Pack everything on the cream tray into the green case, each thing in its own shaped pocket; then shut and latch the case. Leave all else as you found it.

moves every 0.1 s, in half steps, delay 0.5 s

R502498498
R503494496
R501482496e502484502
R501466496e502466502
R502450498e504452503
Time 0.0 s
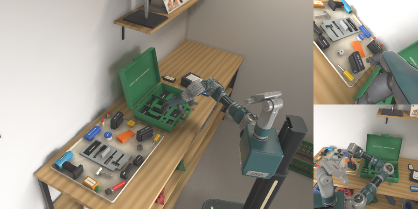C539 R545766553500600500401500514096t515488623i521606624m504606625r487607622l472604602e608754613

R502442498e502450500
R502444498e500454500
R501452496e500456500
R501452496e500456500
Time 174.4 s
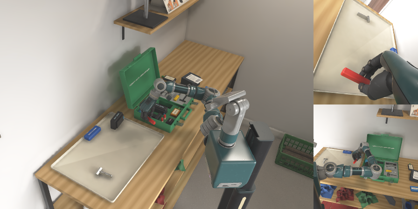C539 R512791577506600505424508436010t514532624i523557626m506559625r490542556l478542551e604757590

R546498632503550496500e502496500
R546500632503550496500e493488505
R545502632503552496500e482486509
R545502630503552496500
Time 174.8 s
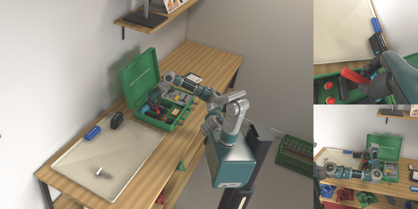C539 R522790604509599503406510468010t514532624i523557626m506559625r490542556l478542551e613761587

R545502630503552496500
R542506625501548496500
R538510614501544496500t502522492m500491496r500501500
R529512588503536496500
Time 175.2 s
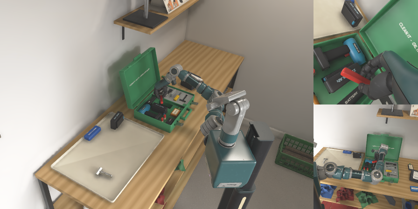C539 R532790631512599499401513504010t514532624i523557626m506559625r490542556l478542551e614761587

R516510552503522496500
R505506524502510498500
R500500508
hold
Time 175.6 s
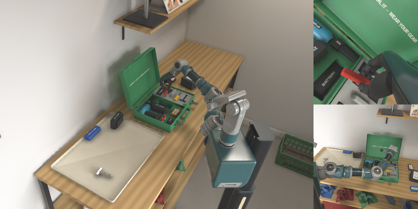C539 R541792657514599493409515539010t514532624i523557626m506559625r490542556l478542551e609756589

hold
hold
R499498496502500500500
hold
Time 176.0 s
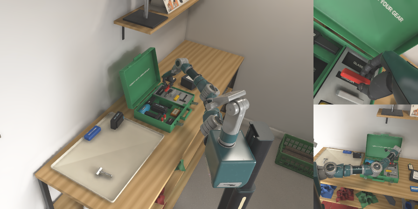C539 R545795668514599492416516552010t514533624i523557626m507559625r490543556l478542551e602752591

R501502494500500500500
R501506496498502502500
R501516496495502503500
R499528496495502503500
R499536496
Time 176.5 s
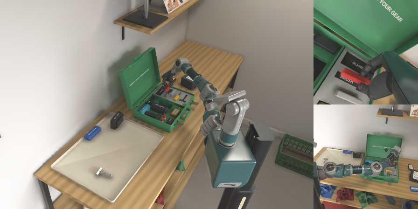C539 R545794668514599493416516552010t514533624i523557626m507559625r490543556l478542551e602752591

R501538496498500502500
R503532496
R501524496
R501514494
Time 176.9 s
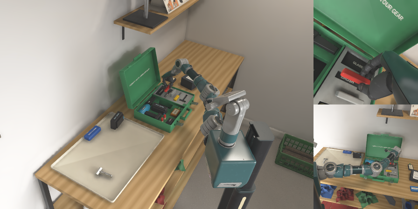C539 R545796668513599491416516553010t514533624i523557626m507559625r490543556l478542551e601753591

R501506494t502516495i499491497m499493497
R501502494t501506499i500497499m500498499
Rt500499500i500501500m500501500
Ri500502500m500502500
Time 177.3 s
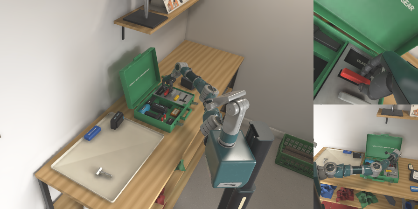C539 R545804668512599489416516552010t514533624i523557626m507559625r490543556l478542551e601754591

Rt500499499i500503500m500502500
Rt500499499i500504500m500503500
Rt500496500i500509501m500507501r500499501l500499501
Rt501496500i500512501m500508501r500500503l501498504
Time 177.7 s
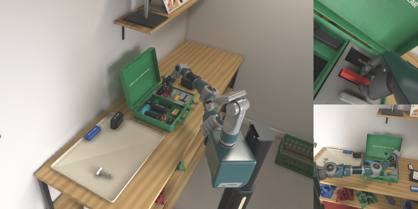C539 R545806668511599489416515553011t514532625i524557626m506559625r490543556l478542551e601754591

Rt501498500i500512501m500508501r500498506l500499503
Rt501501500i501510500m500507501r500499503l501498505
Rr500497504l500500503
Ri501506501r500498504l500500503
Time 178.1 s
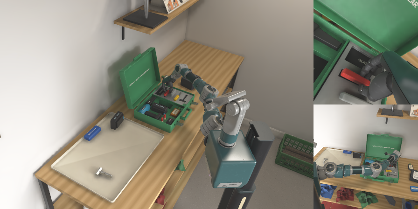C539 R544806668511599489416515553015t514529624i523558625m507560624r490543556l478542551e601754591

Rl500500502
Ri501504502m500504502
R501504496m500503502r500501501l501500501
Ri501503501r500501501l501500501
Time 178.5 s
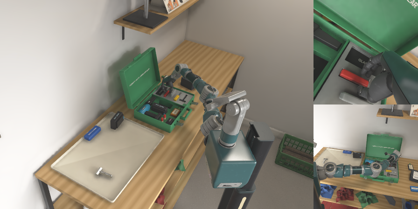C539 R545806668511599489416515553026t514526624i523566625m506567624r490541561l478540555e601754591

R501504496m500502502r500501501
R501500496l500499501
R501490496i501503501
R499468494
R493446486500502500500i500498500m500501500
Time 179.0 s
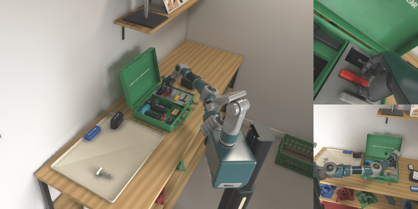C539 R544805668511599489416515553026t515527624i523568625m506568625r490540565l478540558e601754591

R481436463502508500500i499496499m500498499e519504498
R472440437502514500500t500499500i499497499e538516492
R458458408502520500500e547520489
R447478389502524500500
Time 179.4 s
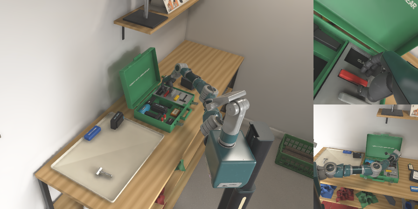C539 R544804668511599489416516553028t515527624i524571626m506569627r490540566l478539560e600754591

R439490377502526502500
R436492373500526502500
R435494370500528502500e504500499
R435494370502528502500e485498505
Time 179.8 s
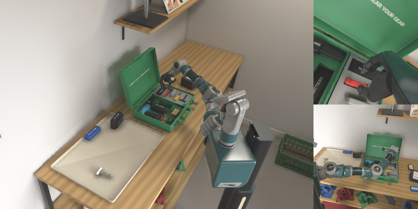C539 R540792660510599490420514558026t514527624i524567625m506568626r490540566l478539560e606755590

R435496370502528502500e472494509
R437500371502528502500
R437502371500528500500
R436504373500528500500
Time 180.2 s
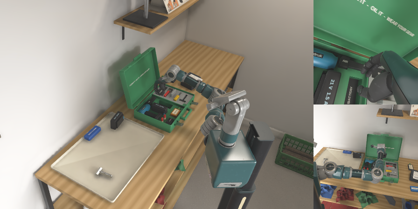C539 R527790635507599490432512572026t514526624i523567625m506568626r490540566l478539560e615757587

R434508372502528500500
R436512373502528500500
R439516371502528500500
R438518373502528500500
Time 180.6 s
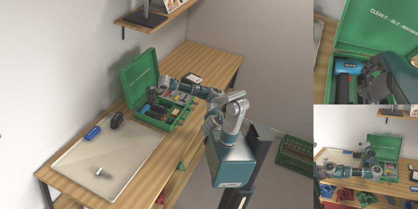C539 R514790608503600491448509585026t514526624i523567625m506568626r490540566l478539560e610755589

R436518373502528500500
R438516373502528500500e352458453
R439514371502528500500e354460437
R438510373502528500500e359472422
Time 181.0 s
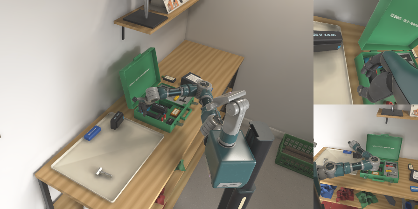C539 R501792582502600492466508594026t514526624i523567625m506568626r490540566l478539560e591747592

R439512371502528500500e367484410
R439512371502528500500e376496397
R441514371502528498500e389486385
R441514371502528498500e398478369
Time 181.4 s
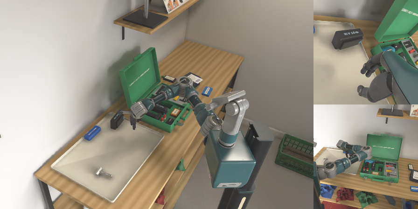C539 R488797557500600495485505599026t514526624i523567625m506568626r490540566l478539560e561738586

R438512373502528500500e412478360
R438512373502526500500e426492352
R441512378502526500500e441508351
R446512385502524500500e454524354
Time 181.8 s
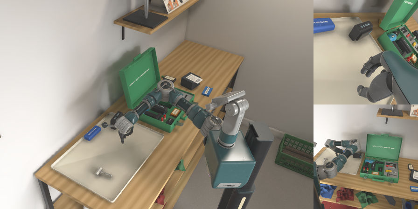C539 R475799530500600497505503600026t514526624i523567625m506568626r490540566l478539560e533733567

R459510412502518500500
R473506443500512500500
R489502475
R498500491500502502500
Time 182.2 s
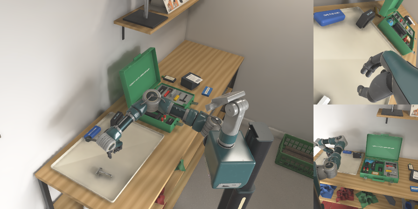C539 R462803504500600499525501597026t514526624i523567625m506568626r490540566l478539560e514730539

hold
hold
hold
hold
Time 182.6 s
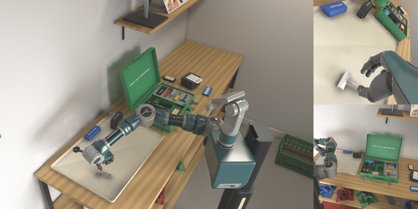C539 R454804488501600500537500593026t514526624i523567625m506568626r490540566l478539560e507735514

R504508501
R504518501
R504536501
R504546499
R504550499502498500500
R502544498t501502500i500498500m500496499
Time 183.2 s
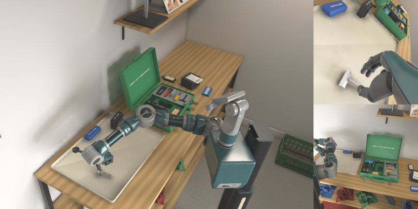C539 R453805488500600500537500593026t514526624i523567625m506568626r490540566l478539560e507735513

R504530499t501505500i500496500m500494499
R504518499
R502506498t500504500i500496500m500495500
Rt500504500i500496500m500496500
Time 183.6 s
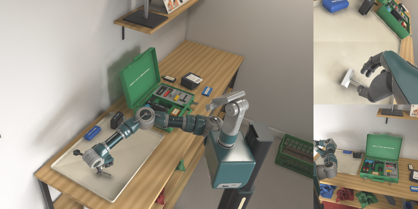C539 R454811488500600500537500593026t514526624i523567625m506568626r490540566l478539560e507739513

Rt500504500i500496500m500496500
Rt500504500i500496500m500495500
Rt500504500i500496500m500495500
Rt500504500i500496500m500501500
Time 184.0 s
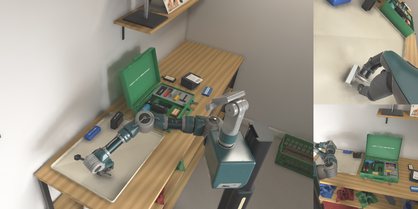C539 R454818488500600500536500593018t515530624i523564625m506563625r490540566l478539560e507743512

Rt499500500i500495500
Rt500506498i500498499m500496498
R502498498t501517494i498493497m499490497r500500498l501500498
R502490498t503527489i497489495m499486494r500500497
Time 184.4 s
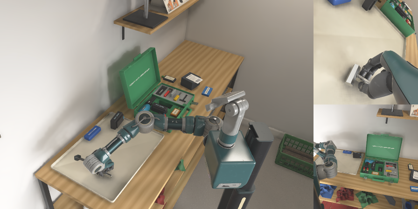C539 R454819488500600500536500593009t515534624i523559625m506558625r490540566l478539560e507744512

R504478501t503529487i497487494m499486493l501501497
R508454510500498500500r500500497e501466515
R518436524500494500500r500500497l501500498
R533436556500488500500l500500498
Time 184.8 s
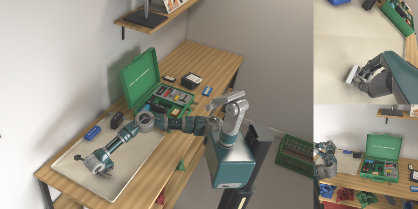C539 R454818488500600500536500593007t515534625i524556626m506558625r490540566l478539560e507744512

R552452584500480500500t503527488r500500497l500500498
R563470609500474500500
R570478616500472498500r500501497l500501498e557462632
R574482617500472498500e570468629
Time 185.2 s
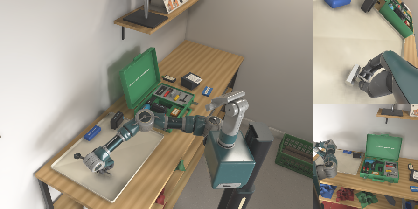C539 R454814489500600500535500594004t515537624i523556625m507556625r490540563l479540557e507740513

R574480615500470498500e583478625
R576482618500470500500m499486493r500501498l500501498e597490624
R576482618500472500500e610500619
R576480618502472500500e624512611
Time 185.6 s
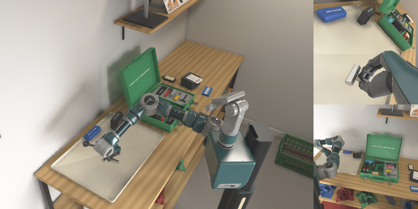C539 R463804505499600500523500597004t515537624i523557625m507556625r490540559l479540554e513730535

R576478616502472498500i498487495m496486492r499502499e640530604
R579476612500472498500e656560595
R580472610500472500500e669586580
R581470613502472500500
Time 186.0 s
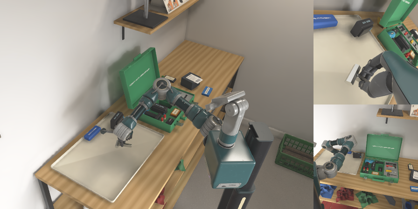C539 R478801530500600500502500600004t516537624i523556625m507556625r490541557l478541552e530724562

R581468613502472500500
R583476611502472500500e671600504
R586484609502472500500e661592482
R590490610502470498500e648584465
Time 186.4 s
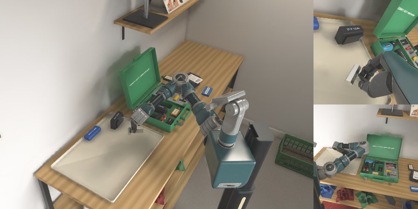C539 R493796554500600499481501598004t516537624i523557625m505555625r490543556l478542551e558731584

R590494610502470498500e632574454
R592498609502470498500t501527488m501487493e615558448
R592498607502470500500e596544448
R592498607500470500500e577532452
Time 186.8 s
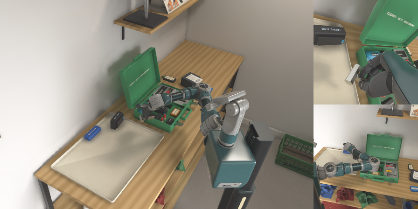C539 R509791578499600499462501592004t516537624i523557625m504555625r490543556l478542551e594752591

R592500607500472500500e561522459
R593502605502472500500e543514468
R593506603502470500500e531508478
R594506601502470500500e514502491
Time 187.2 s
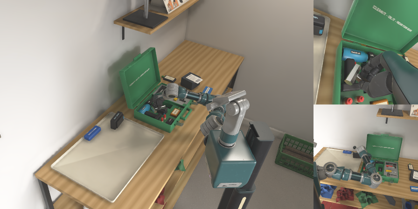C539 R528789601501600500443501582004t516537624i523557625m504555625r490543556l478542551e621767583

R594506601502470498500e502496500
R587510593502474498500e490490510
R575514581502476498500e482488517
R550514553502482500500t500527488i498486494m502486493
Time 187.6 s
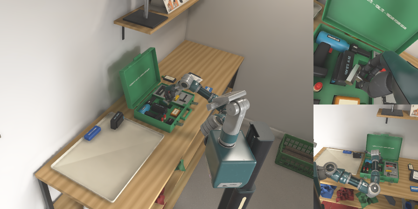C539 R547790623500600499428501569004t515537624i523557625m503555625r490543556l478542551e635772574

R527512528502490500500
R510506510
hold
R496498497500500498500
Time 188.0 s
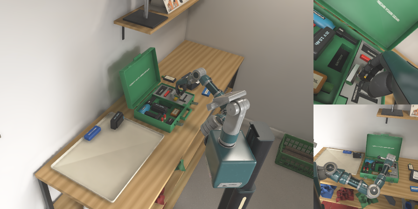C539 R566791644500600499415500553004t515537624i523557625m503555625r490543556l478542551e636771573

hold
hold
R499500496
R497506495502502498500
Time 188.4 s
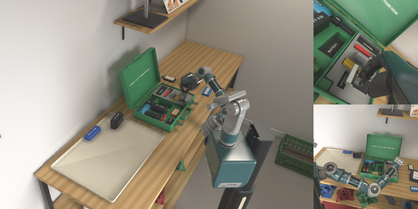C539 R574794653500600500411500546004t515537624i523556625m507556625r490543556l478542551e634770575

R497518495504502499500
R496530497504502499500
R498540498
R498542498
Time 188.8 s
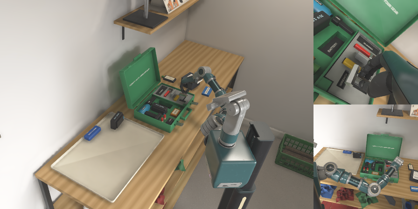C539 R574794653500600500411501546004t515537624i524556625m507556625r490543556l478542551e634770575

R499534496
R499524496
R498514498
R498508498t500520492i498490496m499489494
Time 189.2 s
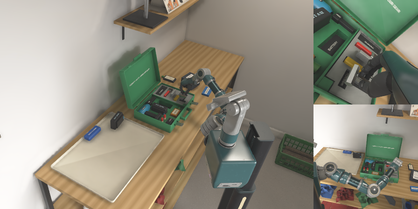C539 R574798653501600502412500547004t515537624i524556625m507556625r490543556l478542551e635772574

Rt500507498i499497499m499496498
Rt500499500i500501500m500501500
Ri500501500
R500504498t500498500i500502500m500501500
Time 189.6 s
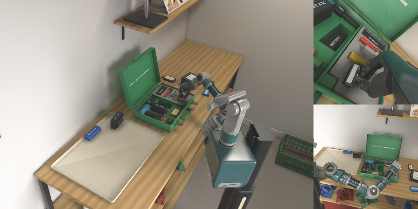C539 R574806652501600502412500547004t515537624i524556625m507556625r490543556l478542551e635775573

Rt500497500i500502500m500502500
Rt500494500i500506500m500507500r500499501l500499501
Rt500492500i500508500m500509499r500499502
Rt500491500i500509500m499508499r500498506l501498505
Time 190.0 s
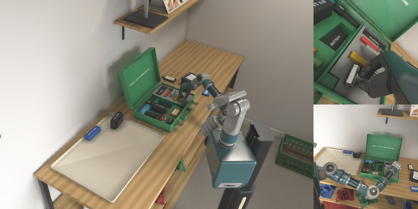C539 R574806652501600502412500547006t515536624i523557625m507557626r490543556l478542551e635775573

Rt500492501i500507500m499503500r500499504l501499503
Ri500505501m500499501r501497504l501499505
Rt500499501m500501501r500499506l501499505
Rt501508499i500497500m500498499r500500504l501500503
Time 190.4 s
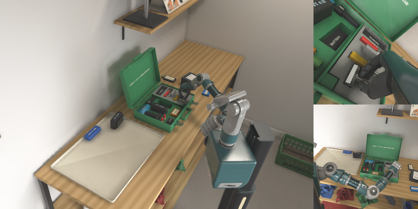C539 R573806652501600502412500547010t515534624i523560625m507560625r490543556l478541551e635775573

Rt502518495i499492498m499493497r500502499l500501499
Rt502522493i499488497m499490496r500500497l501500497
Rt501513496i499492498m500494498r500500497l501500497
R496496497t499490503i501504502m501505503r500500502l500500502
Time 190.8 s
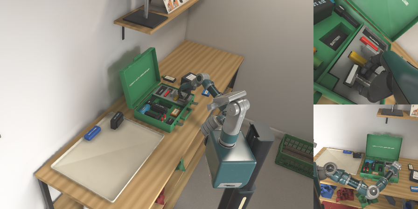C539 R573806653501600502412500547024t515528624i523568625m506567625r490540561l478540555e635775573

R496486497t499487503i501506502m501506503r500500502
R496464497t499486503r500500502
R495444493t500495501i501501501m500501501r500500502l500500501
R481432474t500501500i500499500m500499500
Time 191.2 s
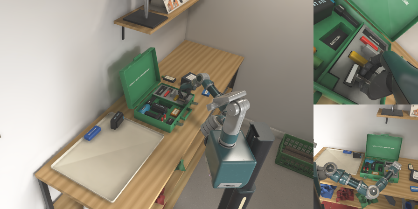C539 R574806652501600502412500547007t516538622i523561624m506560623r490541563l479540557e635775572

R463432452500498500500t500500499i500501500m500501500e499486506
R438448426500496500500t500494499i500507499m500508499e498498502
R419470408500494500500t500488500i500513500m500513500e498504500
R408486400t500484500i500517500m500516500e496506501
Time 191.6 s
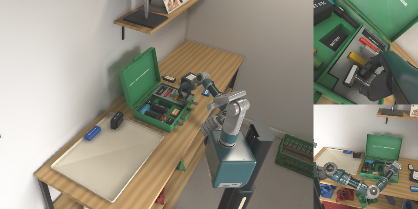C539 R574804652501600502412500547023t515528625i524566625m507566626r490540564l479540559e635774573

R407492397498496500500t500487500i500514500m500513500e489504506
R404496399i500508500e479502512
R402500400498496502500t500496500e472498519
R398504401e464492525
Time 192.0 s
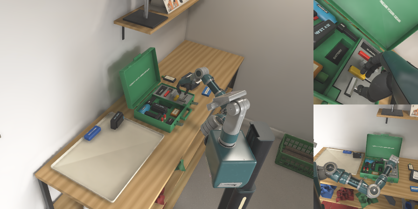C539 R567791644501600502411500546027t515526624i524567625m507568626r490540566l478539559e636771573

R397506405e453486531
R392504409498498500500e439478539
R389504414498496502500e428470542
R385504423e414462544
